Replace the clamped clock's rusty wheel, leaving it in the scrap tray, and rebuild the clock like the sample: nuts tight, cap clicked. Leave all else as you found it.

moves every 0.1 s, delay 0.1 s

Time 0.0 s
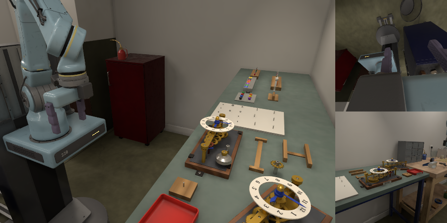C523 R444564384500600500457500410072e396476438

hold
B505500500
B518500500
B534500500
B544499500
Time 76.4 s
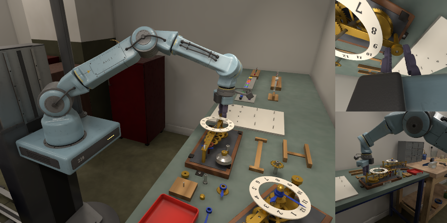C523 R559595449500600500484500599024e482524468

R501500500500493500500
R503500501500471501500
R505500502500451501500
R505500503500444501500
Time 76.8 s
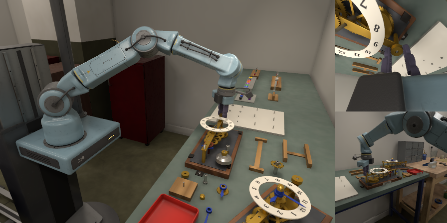C523 R559595450500600500465500594023e482524466

R504500504500443500500
R503500505500442500500
R502501506500441501500
R500501506500442501500
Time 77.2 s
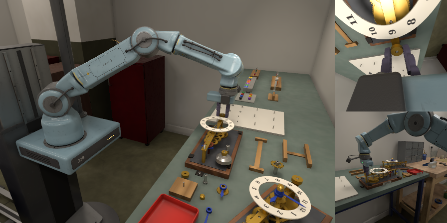C523 R561595451500600500407500536023e483523460

R499501506500443501500
R498501505500442501500
R497501505499441501500
R496501504499442501500
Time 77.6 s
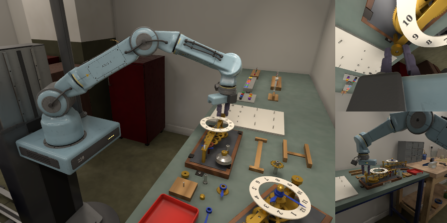C523 R561595454500600500412500452023e482522455

R495501503500443501500
R495501502500443501500
R494501500499442501500
R494501499499442501500
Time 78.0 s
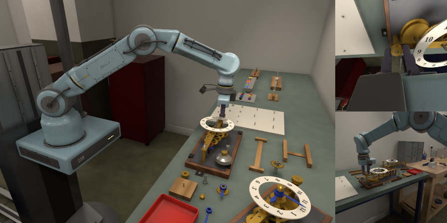C523 R559595455500600500480500402023e481519450

R495501498499445501500
R495501497500445501500
R496501496500446500500
R497501495500447500500
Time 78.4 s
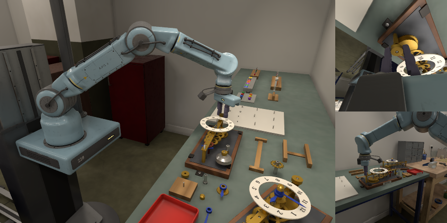C523 R557595455500600500561500421023e480518444

R498501495500448501500
R499502495500447501500
R500502495500447501500
R501502495500448501500
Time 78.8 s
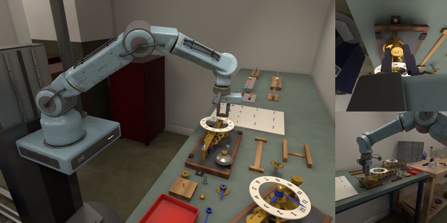C523 R555595453500600500599500488023e479518438

R502502495500449501500
R502502496500457501500
R501502498500477501500
hold
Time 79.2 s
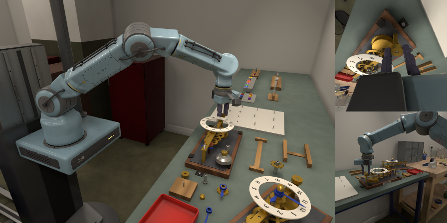C523 R556595451500600500582500557023e480519433

R500502500
hold
R499502500500500501510
R498502498
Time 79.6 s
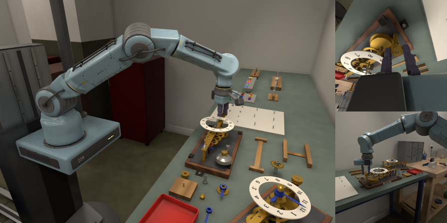C523 R556595451500600500578500562023e480520433

R497502499500509500500
R496500502500528500500
R496499506500544500500
R498499507500550500500
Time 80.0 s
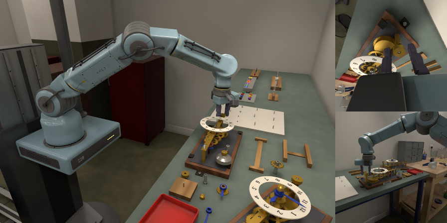C523 R555595451500600500592500540034e479519434

R499499507500553499500
R501500507500553499500
R503500507500553500500
R504500507500554500500
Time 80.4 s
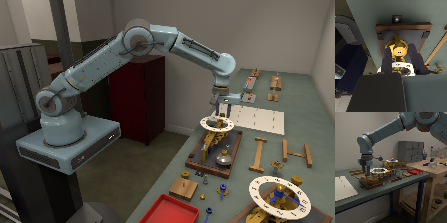C523 R555595454500600500593500463034e479516440

R505500506500554499500
R506500504500554499500
R507500503500555500500
R507500502500555500500
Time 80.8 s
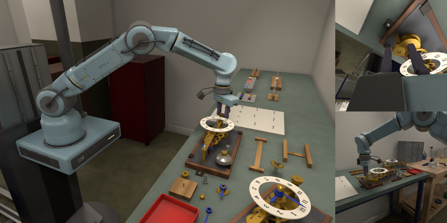C523 R557595456500600500536500407034e480517447

R508500501500556499500
R508500499500558499500
R508500497500558500500
R506500495500558500500
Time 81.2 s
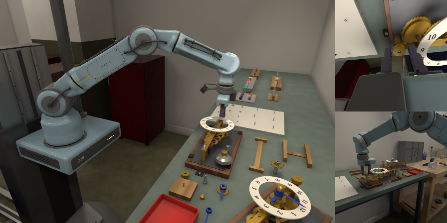C523 R560595456500600500454500411034e482520453

R505500494500558500500
R504499493500558499500
R503500492500558499500
R501500492501557499500
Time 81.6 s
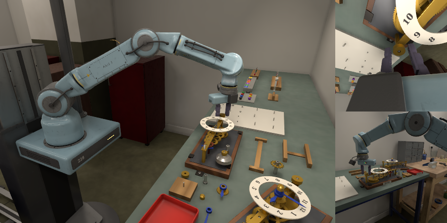C523 R562595453500600499402500479034e483524458

R499500492501558499500
R496500492500558500500
R495500493500558500500
R494500495500557499500
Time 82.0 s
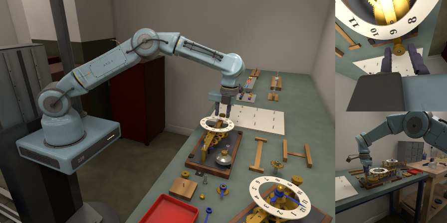C523 R561595450500600500420500560034e483525462

R493500495500558499500e496497511
R494500498500548499500
R497500501500524500500
R499500504500506500466
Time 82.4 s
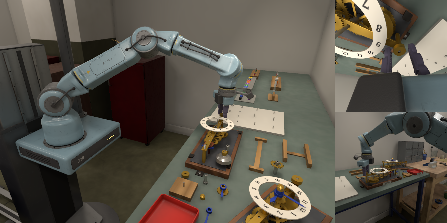C523 R559595448500600500482500598034e482524467

hold
hold
hold
hold
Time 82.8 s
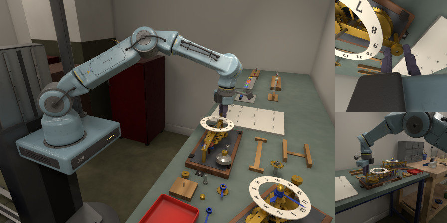C523 R559595449500600500484500599024e482524467

hold
R501500500500489500500
R503500501500467500500
R504500502500449501500
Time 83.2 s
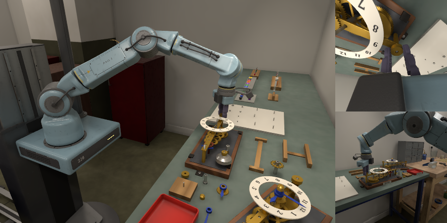C523 R559595450500600500471500596023e482524467

R504500503500443501500
R503500504500443501500
R502500505500443501500
R501500505500443501500
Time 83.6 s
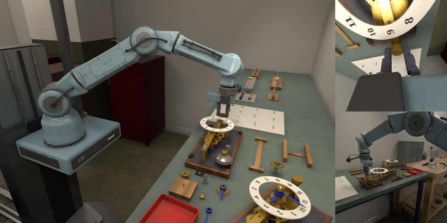C523 R561595451500600500409500542023e482523461

R500500505500441501500
R499500505499441501500
R498501505499442501500
R497501504499442501500
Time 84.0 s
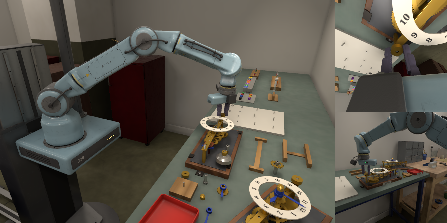C523 R561595454501600500410501457023e482522456

R496501503499442501500
R495501502499441501500
R495501501499441501500
R495501500499442501500
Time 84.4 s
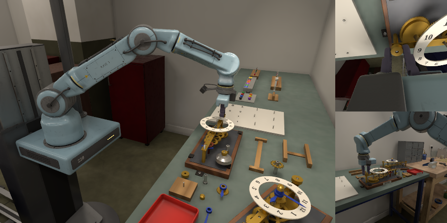C523 R559595455501600500475500403023e481520451

R495501499499444501500
R495501498499445501500
R496501497499446501500
R496501496500446501500
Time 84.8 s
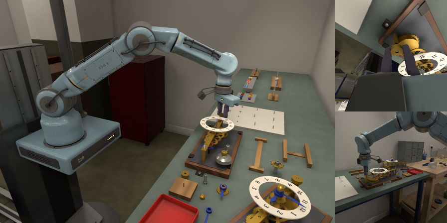C523 R557595455500600500555500416023e480518445

R497501496500445500500
R498501495500446500500
R499501495500447501500
R500501495500448501500
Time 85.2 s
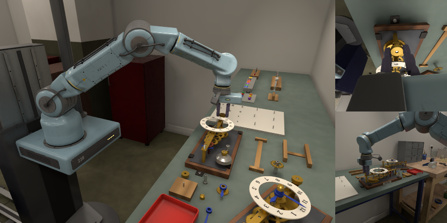C523 R555595453500600500598500482023e479517439

R501501495500448501500
R502502495500449501500
R502502497500461501500
R501502499500481501500
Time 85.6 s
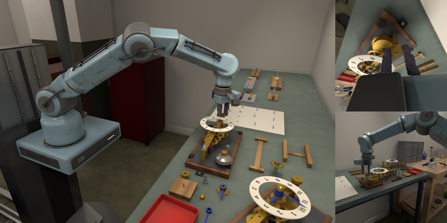C523 R556594451501600500584499554023e480519434

hold
hold
R498502499500501501511
R496502498500504501500
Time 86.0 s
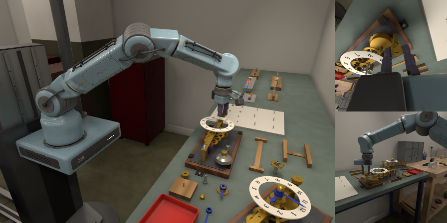C523 R556594451501600500578499562023e480520433

R496501500500521500500
R496499504500540500500
R498499508500550500500
R499499508500553500500
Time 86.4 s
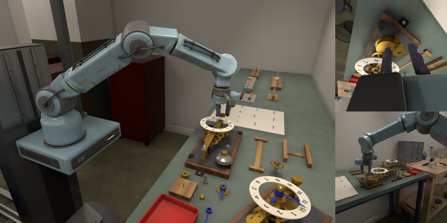C523 R554595451500600500596500527034e479518434

R500500507500553500500
R502500507500552500500
R504500507500553499500
R505500506499553499500
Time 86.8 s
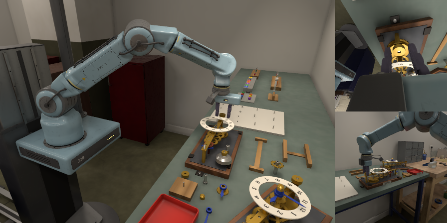C523 R555595454500600500587500450034e479517441

R505500505500555500500
R506500504500555500500
R507500502500555500500
R508500501500556500500
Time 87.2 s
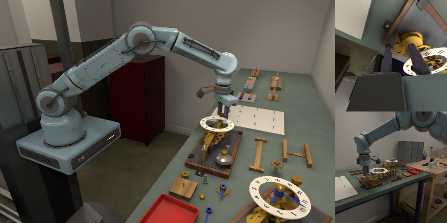C523 R557595456500600500522500402034e480518448

R508500499500557499500
R508500497500558499500
R507500496500557500500
R506500494500558500500e504507506
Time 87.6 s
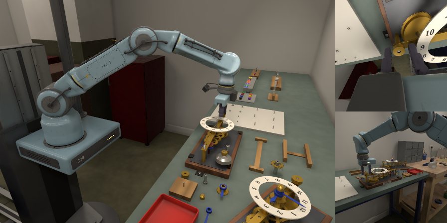C523 R561595456500600500441500419034e482521454

R505499493500558499500
R502500492500558499500
R501501493500558500500
R499500492501558499500
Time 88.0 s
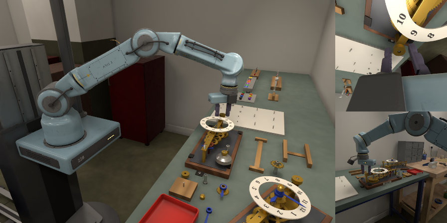C523 R562595453500600499400500493034e483523457

R498499492500558499500
R496499493500557499500
R495500494500557499500
R493500495501558499500
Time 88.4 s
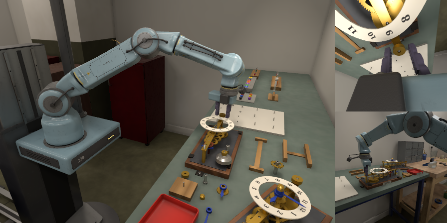C523 R561595450500600500430500572034e483524461

R493500497501553500500
R495500501500532500500
R498500503500510500466
R500500503500501500500
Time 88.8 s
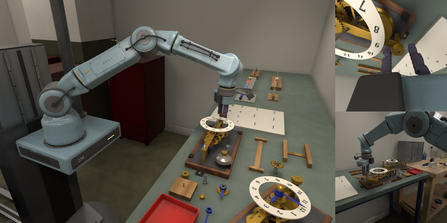C523 R559595449500600500484500599034e482523467

R500500501
hold
hold
hold
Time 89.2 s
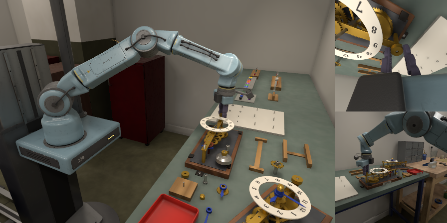C523 R559595449500600500484500599024e482523467

R500500500500494500500
R502500501500473500500
R504500502500453500500
R504500503500444501500
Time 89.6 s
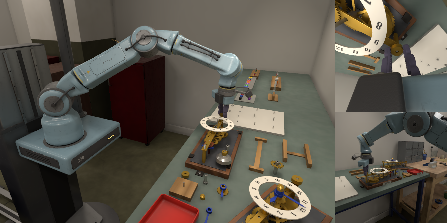C523 R560595450500600500459500591023e482523466

R504500504500442501500
R503500505500442501500
R502501505500442501500
R500501505500443501500
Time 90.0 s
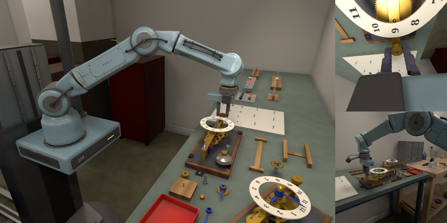C523 R561595452500600500404500527023e483523460

R499501505500442501500
R498501505499443501500
R497501504499443501500
R496501504500442501500
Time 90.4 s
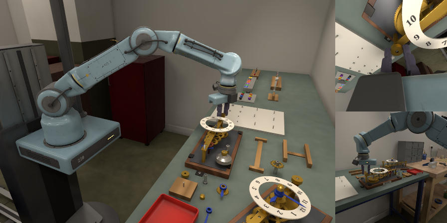C523 R561595454500600500417500444023e482521455

R495501503500442501500
R495501502499443501500
R495501500499442500500
R495501499500443500500
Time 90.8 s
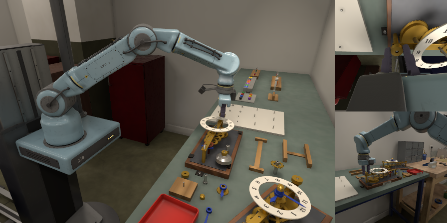C523 R559595455500600500489500401023e481519450

R495501498500445501500
R495501497499444501500
R496501496500445500500
R497501496500446500500
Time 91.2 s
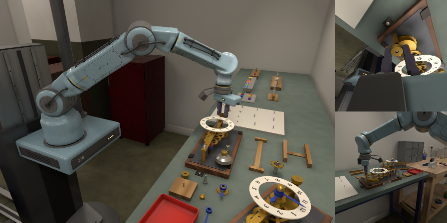C523 R556594455500600500567500426023e480518444

R498502495500447500500
R499502495500448501500
R500502495500448501500
R501502495500448501500
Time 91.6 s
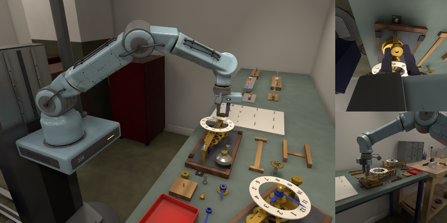C523 R555594452500600500600500495023e479518438

R502502495500448501500
R502502496500455501500
R501502498500475501500
R500502500500493501500
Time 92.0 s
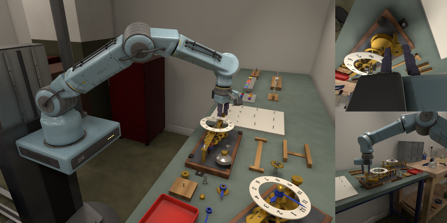C523 R556594451500600500580500560023e480519433

hold
hold
R498502499500500500510
R497502498500504500500
R495502500500522501500
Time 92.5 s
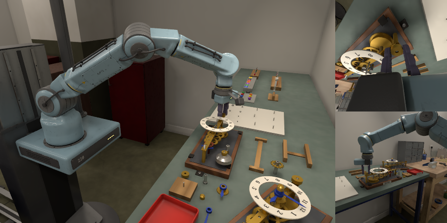C523 R556594450501600500578499563024e480519432

R496500505500540500500
R498499507500549500500
R499499507500552500500
R501500507500552500500
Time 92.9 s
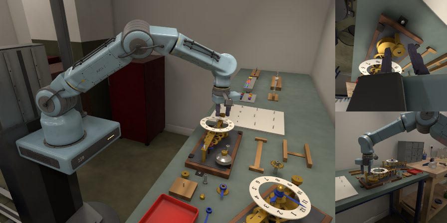C523 R554595452500600500599500517033e479517435

R502500508500552500500
R503499507500554500500
R504500506499555499500
R506500505499556499500
